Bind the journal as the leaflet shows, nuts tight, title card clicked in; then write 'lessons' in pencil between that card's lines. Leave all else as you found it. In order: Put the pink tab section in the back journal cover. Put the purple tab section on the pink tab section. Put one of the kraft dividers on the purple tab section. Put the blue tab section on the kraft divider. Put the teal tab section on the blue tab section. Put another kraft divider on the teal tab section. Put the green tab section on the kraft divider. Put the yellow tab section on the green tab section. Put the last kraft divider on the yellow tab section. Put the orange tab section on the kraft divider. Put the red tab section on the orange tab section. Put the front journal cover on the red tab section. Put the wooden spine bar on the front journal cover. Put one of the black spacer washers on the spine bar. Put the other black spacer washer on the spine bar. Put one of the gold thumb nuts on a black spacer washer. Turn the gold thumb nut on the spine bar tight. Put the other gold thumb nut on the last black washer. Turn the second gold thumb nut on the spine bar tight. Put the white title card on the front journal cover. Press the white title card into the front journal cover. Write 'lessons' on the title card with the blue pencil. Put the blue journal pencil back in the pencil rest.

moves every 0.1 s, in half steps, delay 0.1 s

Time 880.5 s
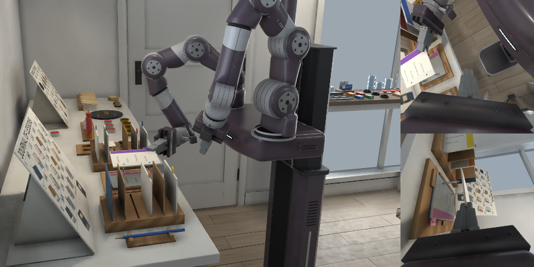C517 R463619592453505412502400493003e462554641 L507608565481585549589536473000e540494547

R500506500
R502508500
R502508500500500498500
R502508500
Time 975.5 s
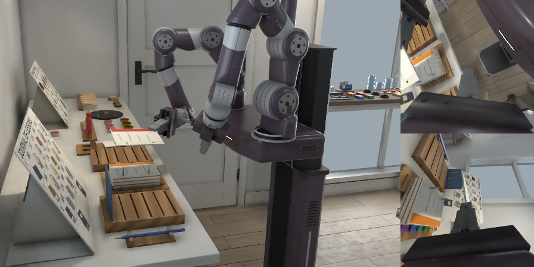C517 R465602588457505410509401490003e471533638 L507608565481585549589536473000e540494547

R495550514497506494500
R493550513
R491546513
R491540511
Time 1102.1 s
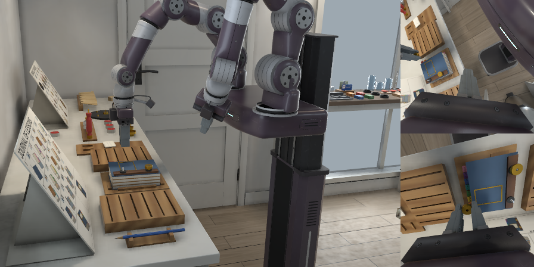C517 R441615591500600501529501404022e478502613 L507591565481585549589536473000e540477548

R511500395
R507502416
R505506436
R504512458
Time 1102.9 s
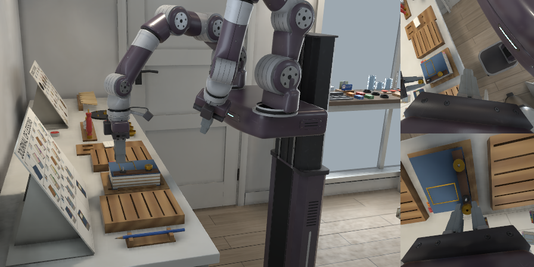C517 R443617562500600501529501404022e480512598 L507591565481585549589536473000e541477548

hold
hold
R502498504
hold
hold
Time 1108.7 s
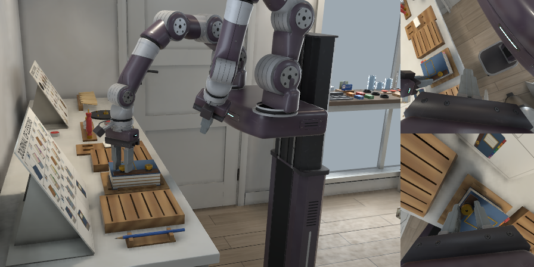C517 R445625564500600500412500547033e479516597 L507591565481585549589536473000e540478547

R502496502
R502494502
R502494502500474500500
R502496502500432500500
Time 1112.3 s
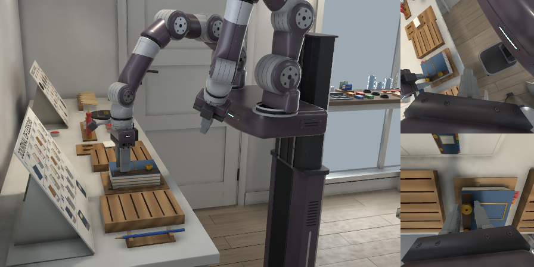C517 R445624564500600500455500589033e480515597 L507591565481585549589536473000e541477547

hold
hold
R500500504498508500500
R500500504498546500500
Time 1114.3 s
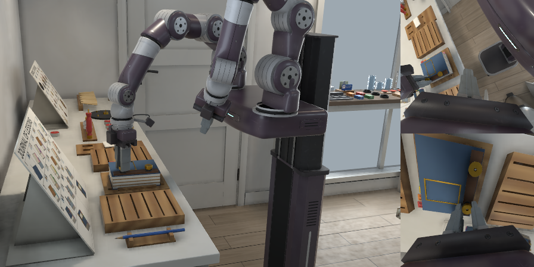C517 R445624563499600500552500414022e480515597 L507591565481585549589536473000e541477548

R502500504498610500500
R502500504498610500500
R502498504498610500500
R502498504498610500500
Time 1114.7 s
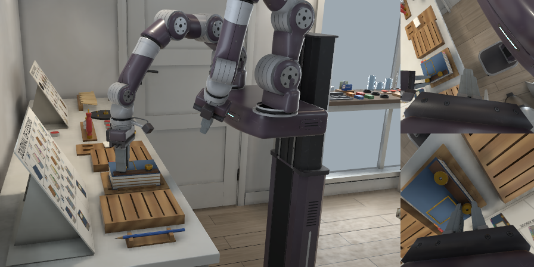C517 R445624563499600500473500404022e480516597 L507591565481585549589536473000e541477547

R502500502498608500500
R502500502498610500500
R502498502498610500500
R502498502498610500500
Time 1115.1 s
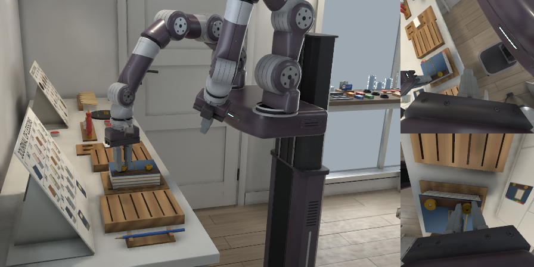C517 R445624563500600500412500453022e480516597 L507591565481585549589536473000e541477548

R502498502498610500500
R502498502498610500500
R502498502500602500500
R502498502500566500500
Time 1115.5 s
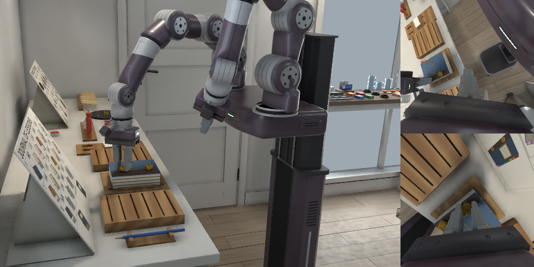C517 R445624563499600500405500532022e480516597 L507591565481585549589536473000e541477548

hold
hold
hold
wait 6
R502498502500500500515
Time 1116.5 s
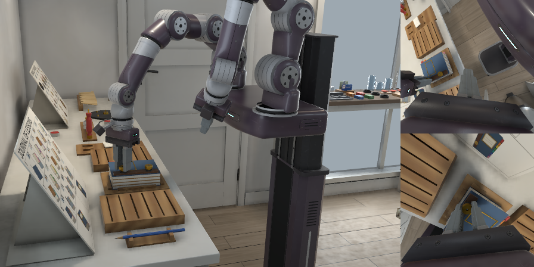C517 R445624563499600500413499549022e480516597 L507591565481585549589536473000e541477548

R502498502500500500511
hold
hold
R500498502500480500500
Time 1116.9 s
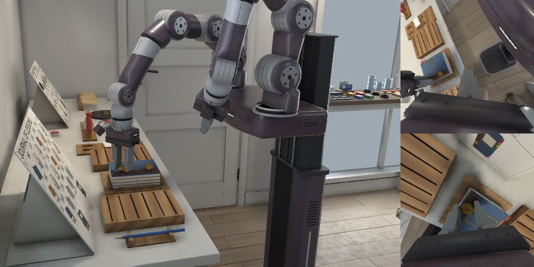C517 R445624564499600500413499549033e480516597 L507591565481585549589536473000e541477548

R500500502500438500500
R502500502500404500500
R502498502500392500500
R502498502500390500500
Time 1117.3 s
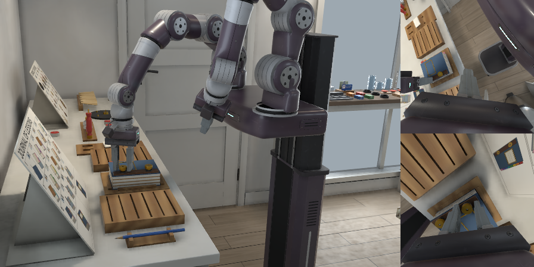C517 R445625564500600500400500501033e480516597 L507591565481585549589536473000e541477547

R502498502500390500500
R502498502500392500500
R502498502500392500500
R502498502500390500500
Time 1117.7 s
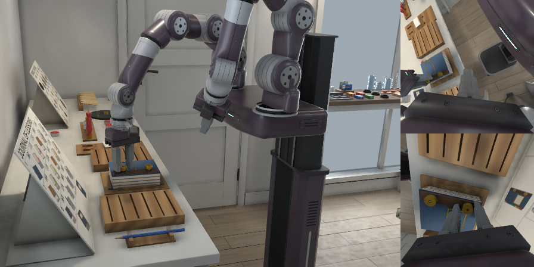C517 R445624564500600500431500428033e480516597 L507591565481585549589536473000e541477547

R500498500500392502500
R500498500500392502500
R502498502500392500500
R502498502500392500500
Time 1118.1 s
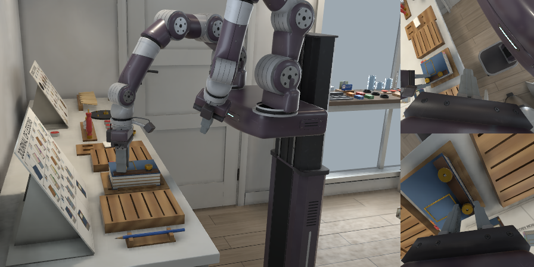C517 R445624563499600500505500400033e480516597 L507591565481585549589536473000e541477547

R502498502500392500500
R502498502502390502500
R502498502502390502500
R502498502500392500500
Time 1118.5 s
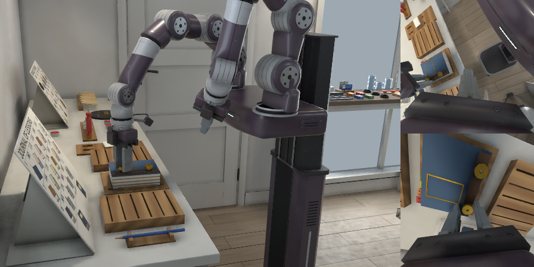C517 R445624564499600500576500435033e480516597 L507591565481585549589536473000e541477547

R502498502500392500500
R500498502500390502500
R500498502500390502500
R502498502502390500500
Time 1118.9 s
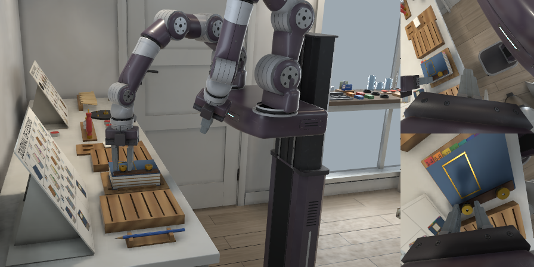C517 R445624564500600499599500510033e480516597 L507591565481585549589536473000e541477547

R502498500502390500500
R502498500500392502500
R502500502500392502500
R502498502500390500500
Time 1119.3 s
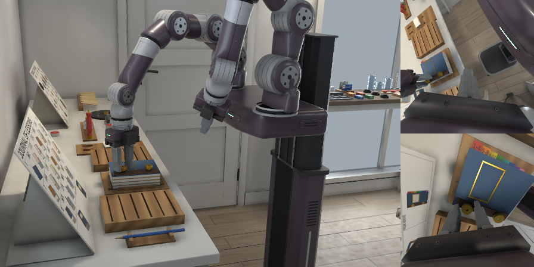C517 R445624564500600500560500580033e480516597 L507591565481585549589536473000e541477547

R502498502500392500500
R500498502500392502500
R500498502500392502500
R502498502500410500500
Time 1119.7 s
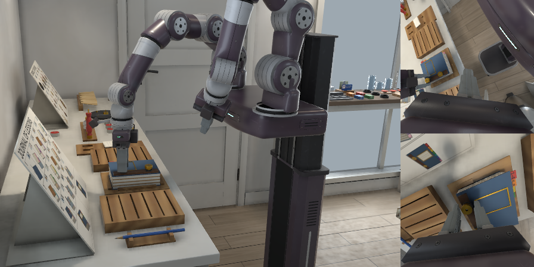C517 R445624564499600500484500599033e480516597 L507591565481585549589536473000e541477547

R502498502500454500500
hold
hold
R502498502500500500475
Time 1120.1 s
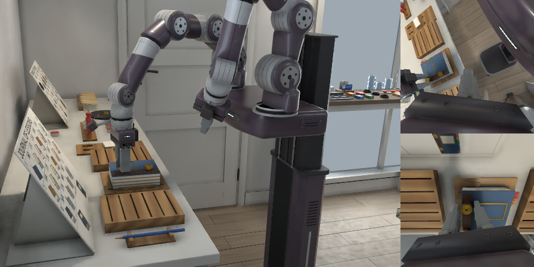C517 R445624564500600500455500589033e480516597 L507591565481585549589536473000e541477547

hold
hold
hold
R502498502498506500500
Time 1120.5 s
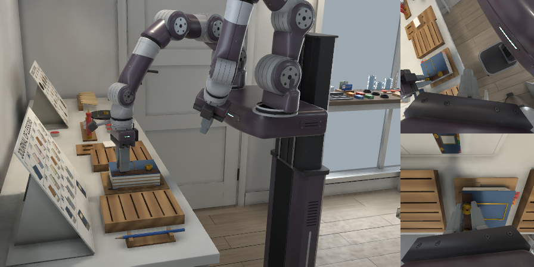C517 R445624563500600500454500589021e480516597 L507591565481585549589536473000e541477547

R502498502498542500500
R502498502500582500500
R502498502500604498500
R502498502498610498500
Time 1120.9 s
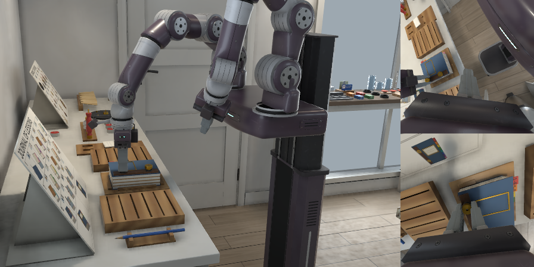C517 R445624563499600500493500600021e480516597 L507591565481585549589536473000e541477548

R502498504498608500500
R502498504500608500500
R502498504500608500500
R502498504498610500500
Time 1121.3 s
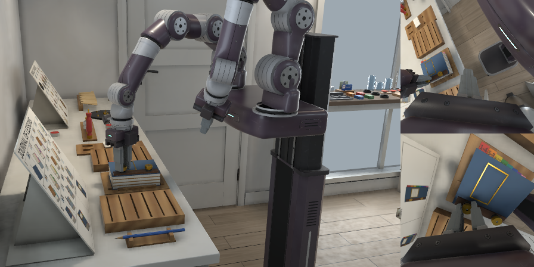C517 R445624563500600500568500573021e480516597 L507591565481585549589536473000e541477548

R502498504498608500500
R502498504500608500500
R502498504500610498500
R502498504498610498500
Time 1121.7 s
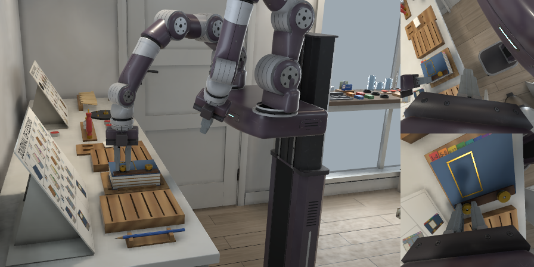C517 R445624563499600500600501501021e480516597 L507591565481585549589536473000e541477548

R502498504498610498500
R502498504500610498500
R502498504500608498500
R502498504498610498500
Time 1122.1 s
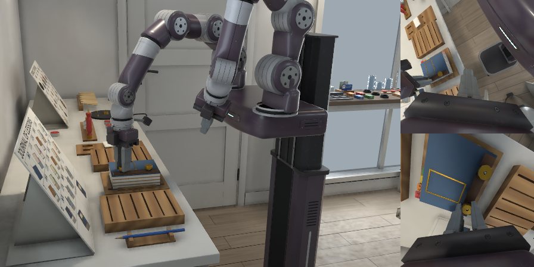C517 R445624563499600500569500428021e480516597 L507591565481585549589536473000e541477548

R502498504498610498500
R502500502498608500500
R502500502498608500500
R502498502498608500500
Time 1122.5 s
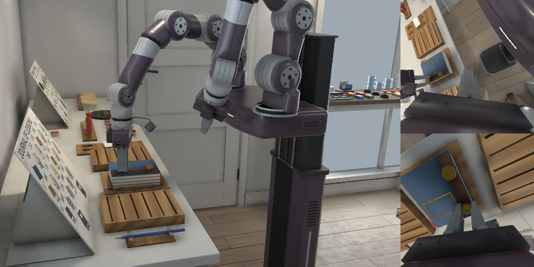C517 R445624563499600500496500400021e480516597 L507591565481585549589536473000e541477548

R502498502498610500500
R502498502498610500500
R502498502498610500500
R502498502498610500500
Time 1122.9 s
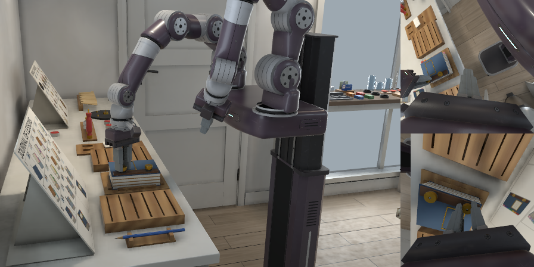C517 R445625563500600501424500434021e480516597 L507591565481585549589536473000e541477548

R502498502498610500500
R502498502498610500500
R502498502498608500500
R502498502498604500500
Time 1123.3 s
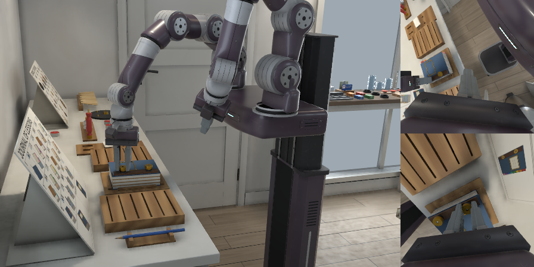C517 R445625563500600500400500510021e480516597 L507591565481585549589536473000e541477548

R502498502498570500500
R502498502498528500500
hold
hold
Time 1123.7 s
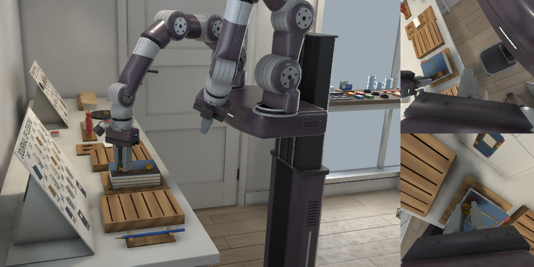C517 R445625563500600500413500549021e480516597 L507591565481585549589536473000e541477548

hold
hold
hold
R502498502500500500500
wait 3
R502498502500500500514
R502498502500500500512
hold
hold
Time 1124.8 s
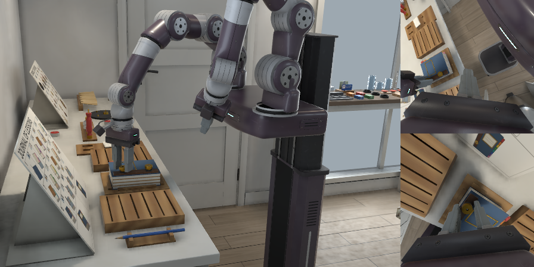C517 R445625564500600500413500549033e480516597 L507591565481585549589536473000e541477548

R500498502500476500500
R500498502500432500500
R502498502500402500500
R502498502500394502500
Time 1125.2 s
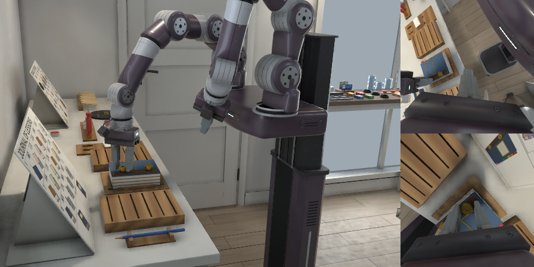C517 R445625564500600500402500519033e480516597 L507591565481585549589536473000e541477547

R502498502500390502500
R502498502500390500500
R502498502500390500500
R500500502500390500500
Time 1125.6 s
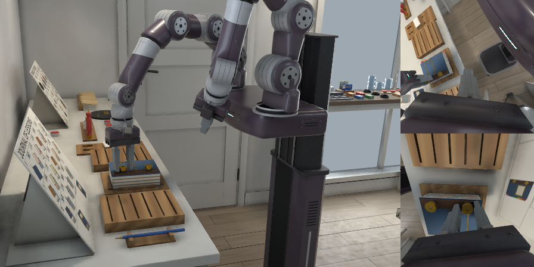C517 R445624564500600500419500442033e480516597 L507591565481585549589536473000e541477547

R502500502500390500500
R502498502500390500500
R502498502500390502500
R502498500500392502500
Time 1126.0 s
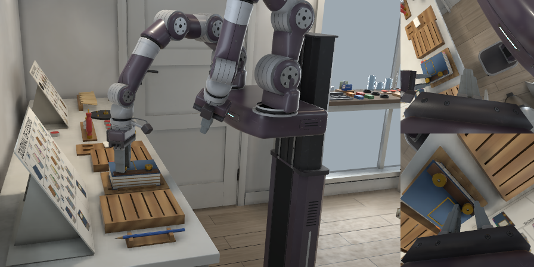C517 R445625564500600499487499401033e479516597 L507591565481585549589536473000e541477547

R502498500502390500500
R500498502502390500500
R500498502500392500500
R502498502500392502500
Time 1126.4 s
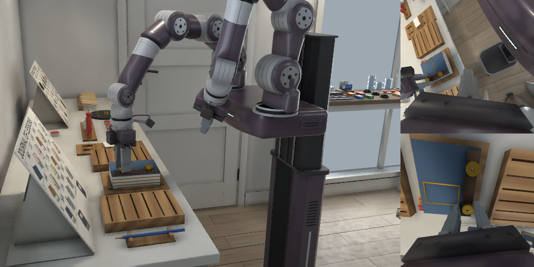C517 R445625564500600500563500422033e479516597 L507591565481585549589536473000e541477547

R502498502500392502500
R502498502500390500500
R502498502500390500500
R502498502500390502500
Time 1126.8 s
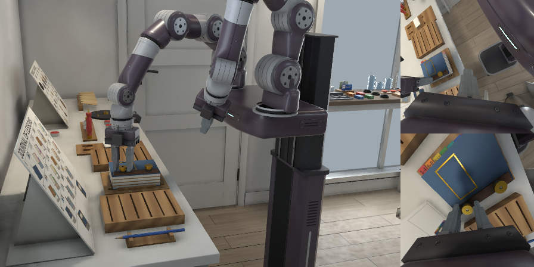C517 R445625564500600500600500492033e479516597 L507591565481585549589536473000e541477547

R502498502500390502500
R502498502502390502500
R500498502502390502500
R502498500500392500500
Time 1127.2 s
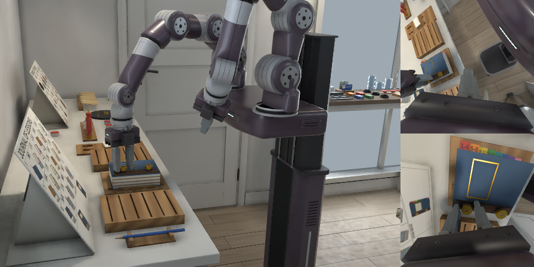C517 R445625564500600500574500567033e480516597 L507591565481585549589536473000e541477547

R502498502500392500500
R502500502500392502500
R502500502500390502500
R502498502500392500500
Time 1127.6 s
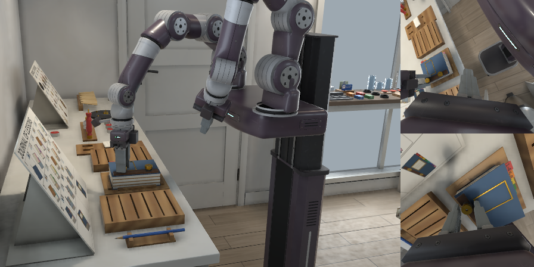C517 R445625564500600500503500600033e480516597 L507591565481585549589536473000e541477547

R500496502500414500500
R500498502500458500500
hold
R502498500500500500500
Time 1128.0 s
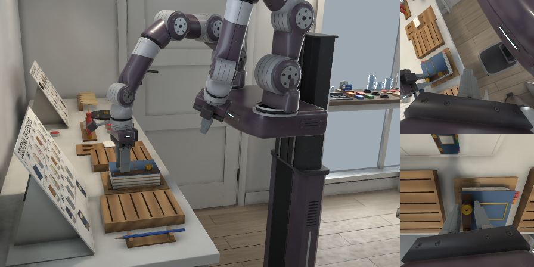C517 R445625564500600500455500589033e480516597 L507591565481585549589536473000e541477547

R502498500
R502498502498500500475
hold
R502498502500500500500
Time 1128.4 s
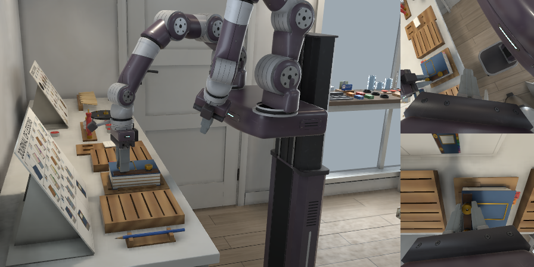C517 R445625563500600500455500589022e480516597 L507591565481585549589536473000e541477547

hold
R502498502500524500500
R502498502500568500500
R502498502500598500500
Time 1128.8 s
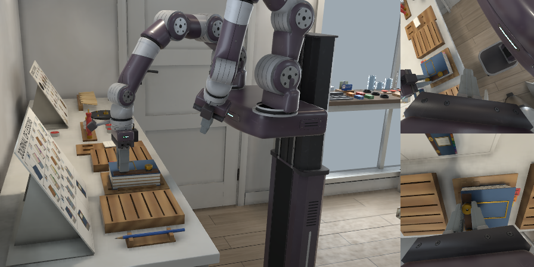C517 R445625563500600500468500595022e480516597 L507591565481585549589536473000e541477547

R502498502500608500500
R502498504500610500500
R502498504500610500500
R502498504498610500500
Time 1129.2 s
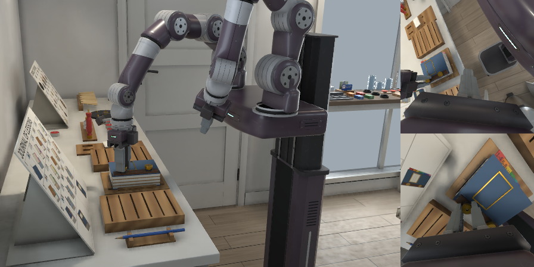C517 R445625563499600500545500589022e480516597 L507591565481585549589536473000e541477548

R502498504498610500500
R502498504498610498500
R502498504500608498500
R502498504500610498500
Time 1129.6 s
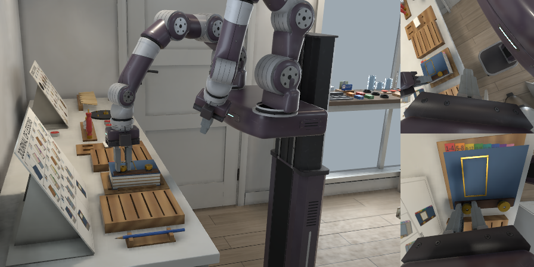C517 R445625563500600500596500529022e480516597 L507591565481585549589536473000e541477547

R502498504500610500500
R502498504500610500500
R502498502500610498500
R502498502498610498500
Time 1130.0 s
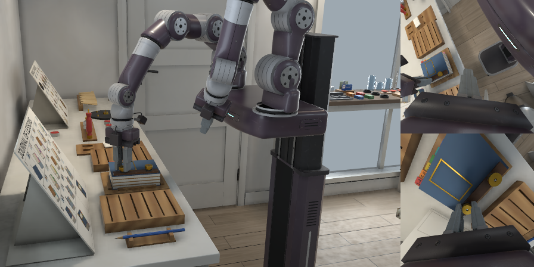C517 R445625563499600500586501450021e480516597 L507591565481585549589536473000e541477548

R502498502498608500500
R502498502498610500500
R502498502500610500500
R502498502500610498500
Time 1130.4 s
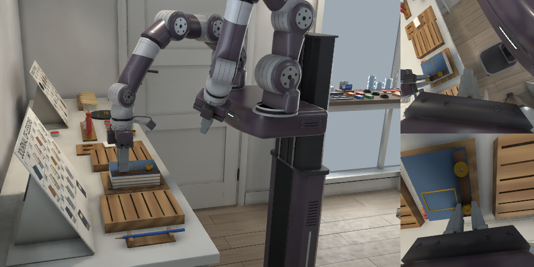C517 R445625563499600500523500403021e480516597 L507591565481585549589536473000e541477547

R502498504498608498500
R502498504498608500500
R502498504498610500500
R502498504498608500500
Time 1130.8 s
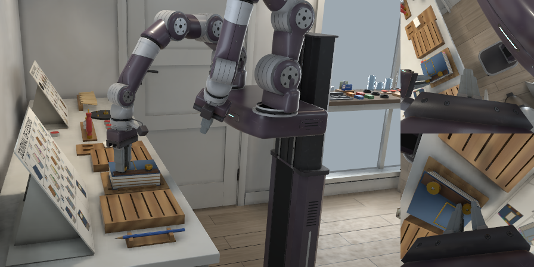C517 R445625563500600500445500416021e480516597 L507591565481585549589536473000e541477548

R502498504498608500500
R502498504500610500500
R502498504500608500500
R502498504500608500500
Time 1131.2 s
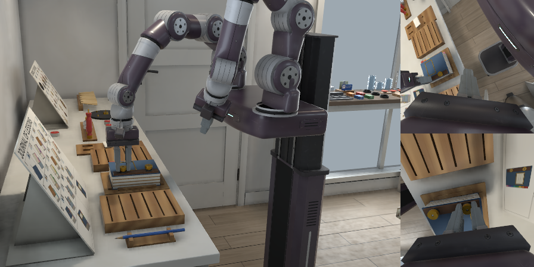C517 R445625563500600500402500482021e480516597 L507591565481585549589536473000e541477548

R502498504500608500500
R502498504500586500500
R502498504500542500500
hold
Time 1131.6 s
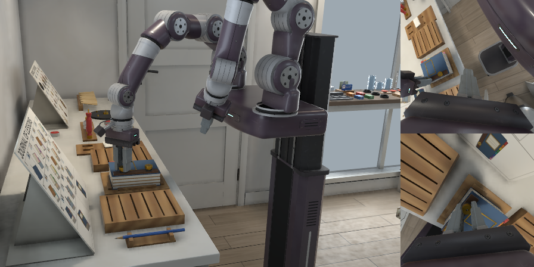C517 R445625563500600500412500548021e480516597 L507591565481585549589536473000e541477548

hold
hold
hold
hold
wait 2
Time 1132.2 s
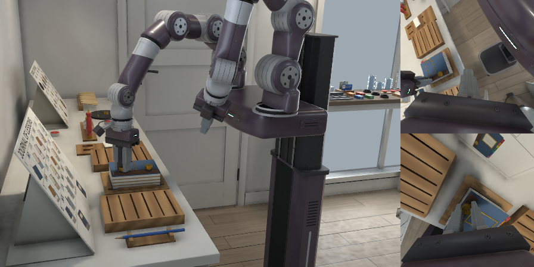C517 R445625563500600500413500549021e480516597 L507591565481585549589536473000e541477548

hold
R502498504500500500514
R502498504500500500512
hold
hold
